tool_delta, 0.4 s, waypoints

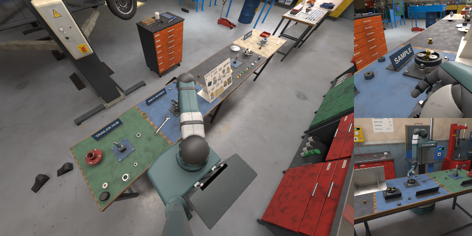R -8 911 745, -53 72 44, 63 -1 78, 50, tips 15 -1 124, 15 84 125, 7 44 74. Base. Camera 1850, 0 86 52, 100 0 0

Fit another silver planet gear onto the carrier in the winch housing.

R527519506501502501492t501508501i500500500m500500499 B500500500
